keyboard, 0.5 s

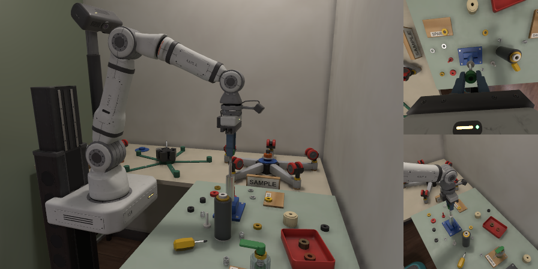R 92 250 864, -1 100 0, -31 -1 -95, 25. Camera 465, 0 22 98, 100 1 0

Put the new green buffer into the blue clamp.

> a1 f61 x25
